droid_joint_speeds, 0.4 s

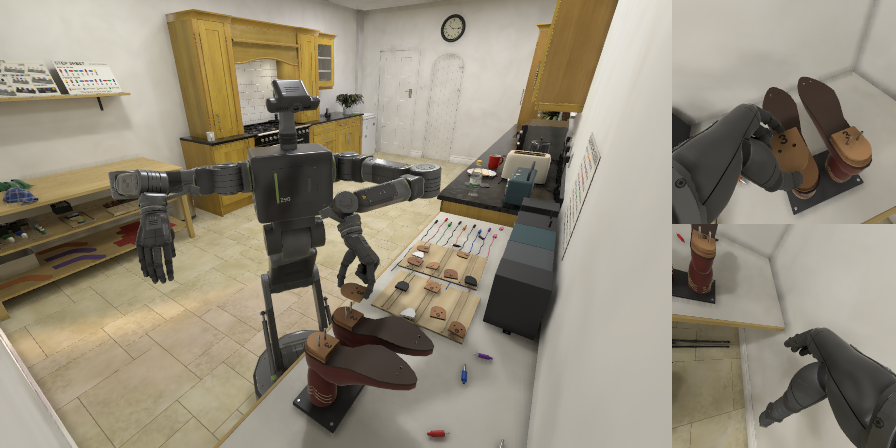R joints 98 108 -81 136 -98 71 -150, 299 -400 325, 0 0 -100, 100 1 0, 96, tips 15 -12 123, 21 106 124, 4 106 125, -13 107 122, -28 104 102. L joints 93 29 -95 112 46 -84 130, 508 40 284, 26 -37 -89, -83 -56 -1, 43, tips 15 -8 125, 15 -86 126, 6 -45 63, -10 -42 56, -22 -42 51. Torso joints 396. Base. Camera 1094 -216 778, -85 30 -44, 34 94 0

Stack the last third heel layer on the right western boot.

[-0.01, 0.01, -0.02, 0.01, -0.02, -0.02, 0.01, 0.00, 0.000, 0.000, 0.000, 0.000, 0.000, 0.000, 0.000, 0.000, 0.000, 0.000, 0.000, 0.000, 0.000, 0.000, 0.000, -0.09, -0.11, -0.08, -0.09, -0.12, 0.07, 0.06, 0.72, 0.000, 0.000, 0.000, 0.000, 0.000, 0.000, 0.000, 0.000, 0.000, 0.000, 0.000, 0.000, 0.000, 0.000, 0.000, 0.008, 0.000, 0.000, 0.000]
